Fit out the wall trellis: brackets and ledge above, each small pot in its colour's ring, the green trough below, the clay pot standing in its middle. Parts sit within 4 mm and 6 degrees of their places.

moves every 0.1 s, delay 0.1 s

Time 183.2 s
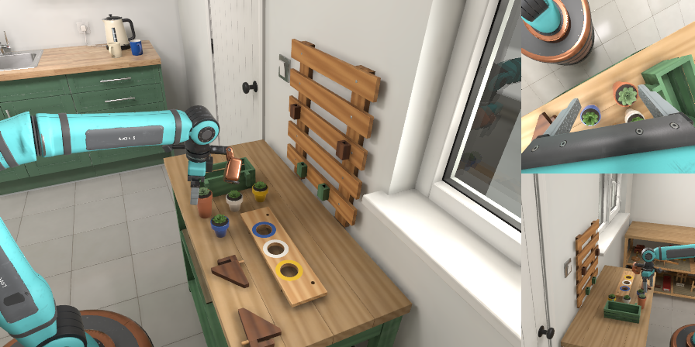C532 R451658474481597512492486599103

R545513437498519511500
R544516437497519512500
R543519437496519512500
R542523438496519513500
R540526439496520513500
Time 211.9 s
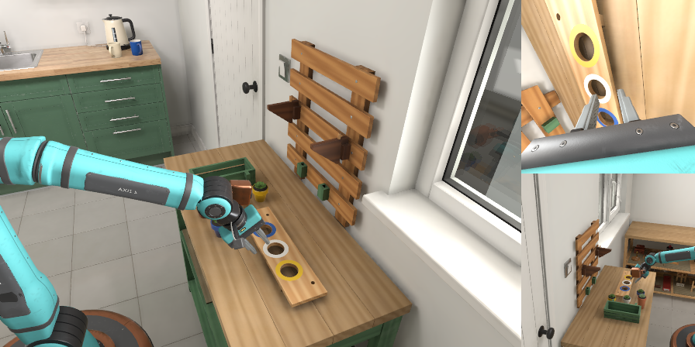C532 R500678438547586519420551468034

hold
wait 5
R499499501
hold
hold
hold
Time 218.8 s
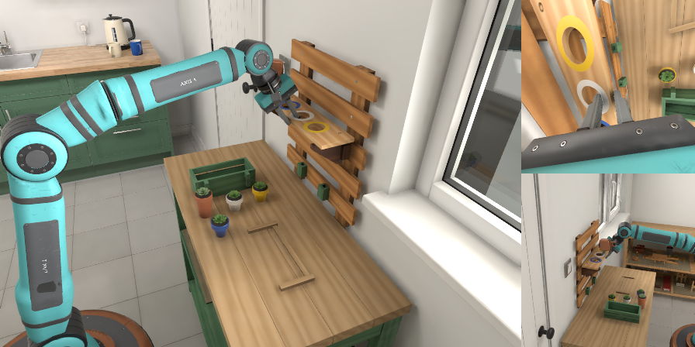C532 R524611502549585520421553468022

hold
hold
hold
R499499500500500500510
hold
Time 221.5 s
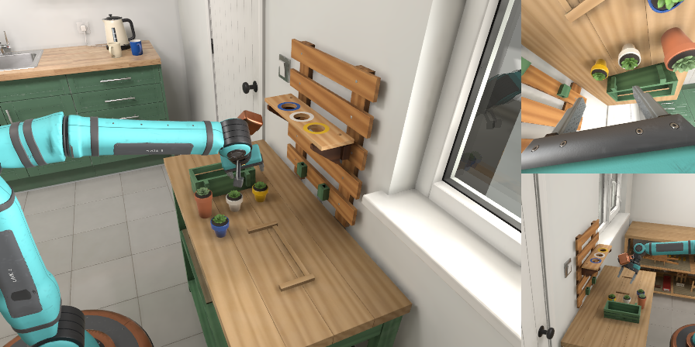C532 R488652490508580560402518489085

R474543498507500514500
R482530501505500509500
R489518502
hold
hold
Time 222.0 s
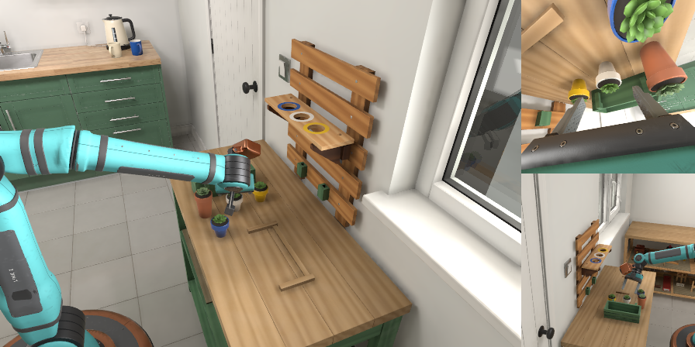C532 R479668489494574567401501490085

hold
R499500500
hold
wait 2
R499504505
R498509510
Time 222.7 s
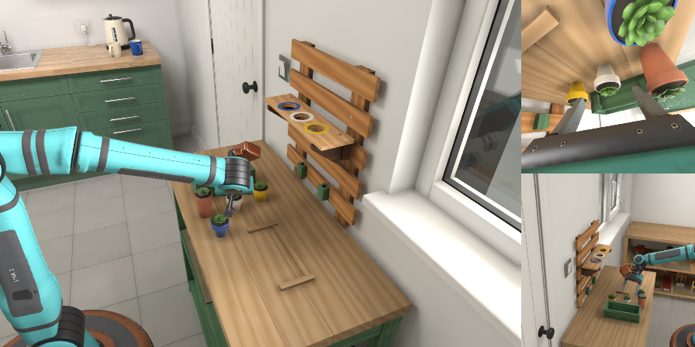C532 R478669489493574567401500490085

R498516515
R497519518
R497518517
R497515515
R498511510
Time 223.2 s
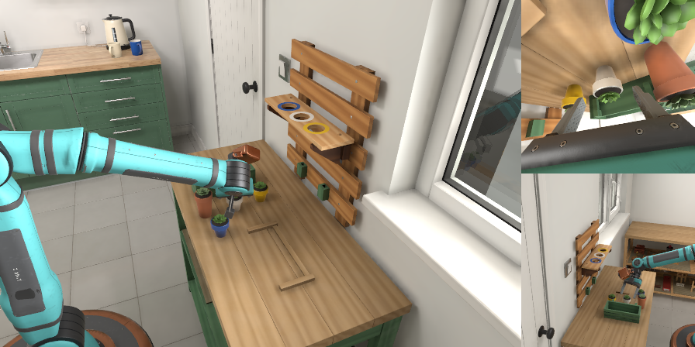C532 R478675495493574567401500490085

R499507506
R499503503
hold
hold
R499499500500500500467
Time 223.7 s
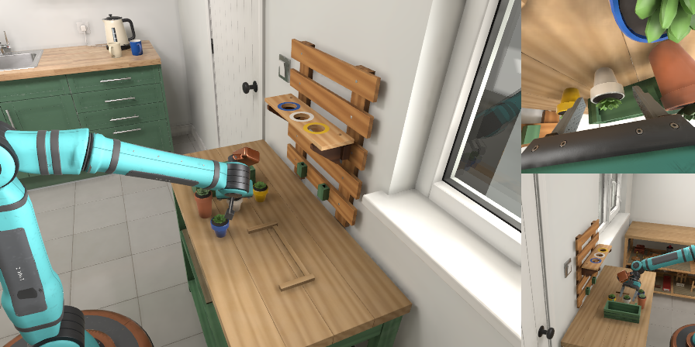C532 R478678497493574567401500490085

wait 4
R499499500500500500495
hold
hold
R500490500
R501479500
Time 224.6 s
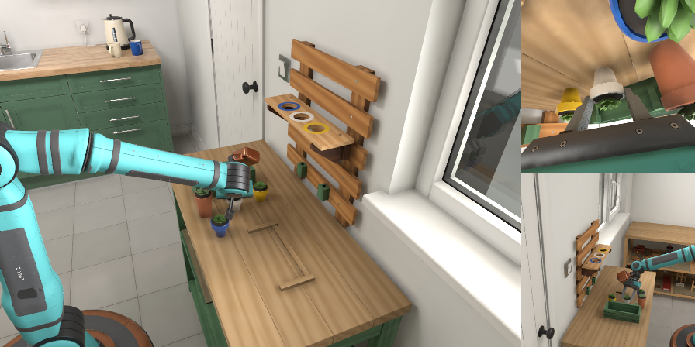C532 R478678497493574567401500490056

R506462499
R511448499500502500500
R516436499501506499500
R518428499501510499500
R519424500501513499500
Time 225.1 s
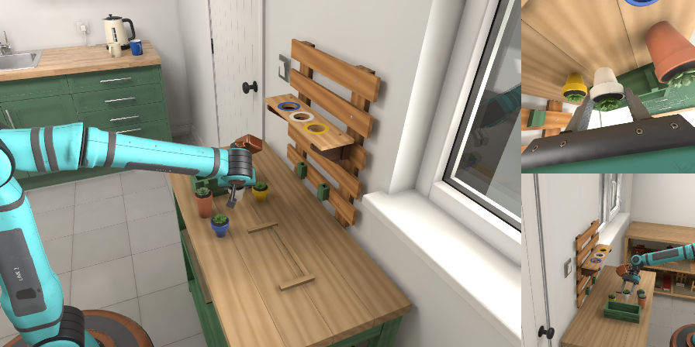C532 R481665497494574567400500492056

R519422500501515499500
R519422501501515499500
R519422502501516499500
R520422502501515499500
R522422503501516499500
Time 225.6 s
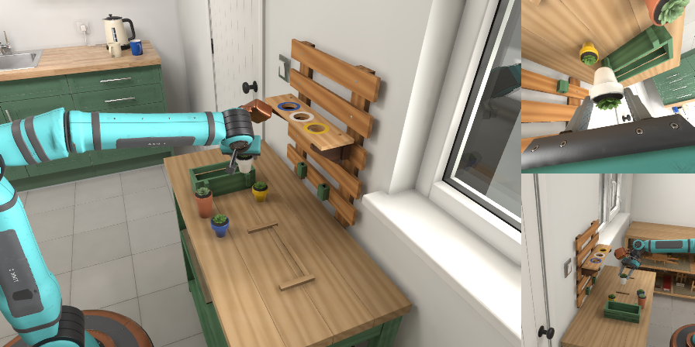C532 R488637498507574567400500510056

R525423504501516499500
R528424505501516499500
R533427507502517499500
R539431508502518499500
R548439510502520499500
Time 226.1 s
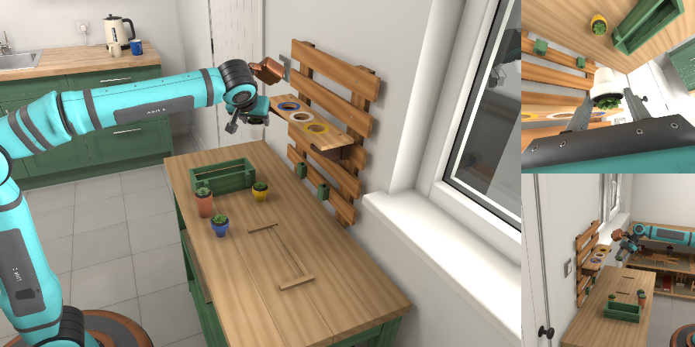C532 R498608499521573565405501530056

R556449512502521499500
R564466514502522499500
R566483514501522499500
R558501512501518499500
R545512510501513499500
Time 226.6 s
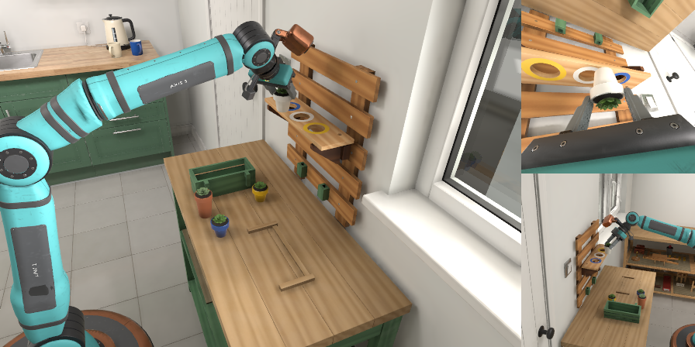C532 R520590504538572558416500555056

R528515506
R515512503
R506507501500502499500
hold
hold
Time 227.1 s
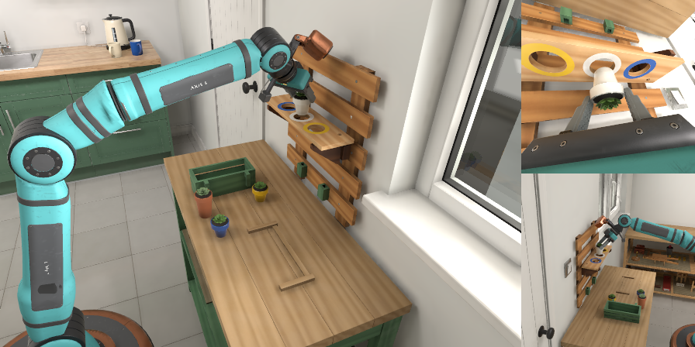C532 R532595506545571554423500564056

hold
hold
R499506500
R498514500500500499500
R499521501
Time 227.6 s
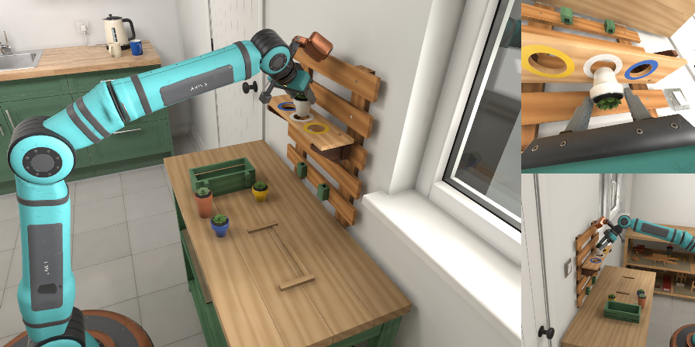C532 R532596506546571553424501565056

R498523500
R499522500
R499519500
R499513500
R499508500
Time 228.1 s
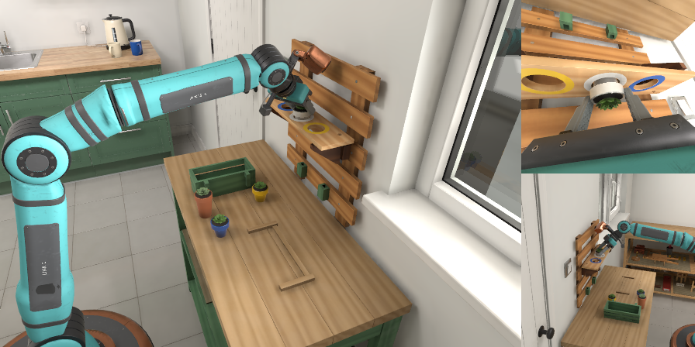C532 R532605507546571553424501565056

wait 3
R499499500
hold
hold
R499499500500500500515
hold
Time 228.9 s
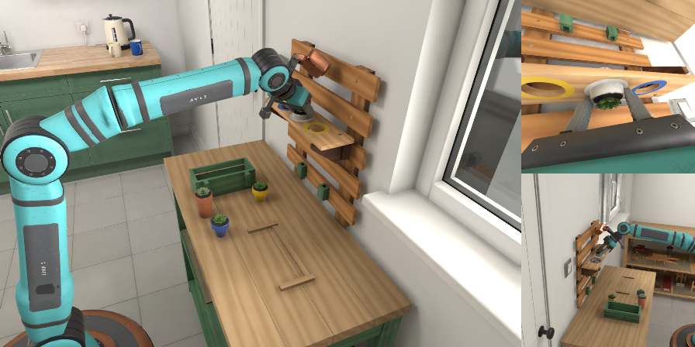C532 R532607507546571553424501565056

hold
hold
R496495497
R492489492
R486481486
R478474479
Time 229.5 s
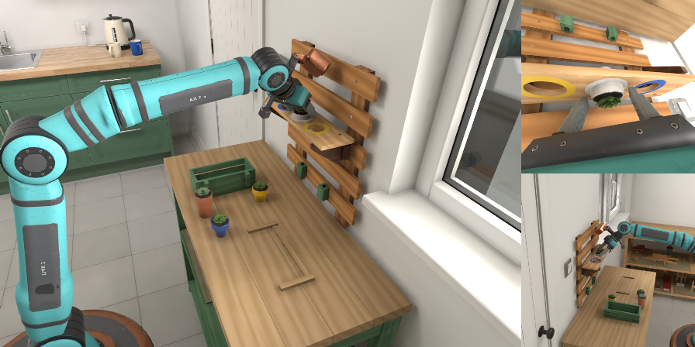C532 R532605506546571553424501565071

R468475475500497499500
R457483472501493499500
R447498473501490497500
R442517477501488496500
R443536483501487496506
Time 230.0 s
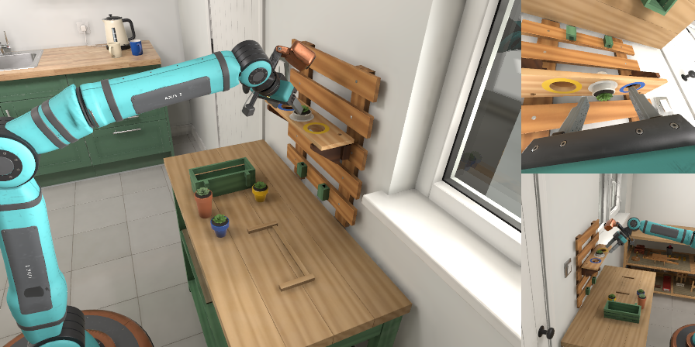C532 R518600496544570557420502559071

R448551489500487496500
R456562493500487498500
R464569497499487499500
R471573500499487501508
R478576503498486503500
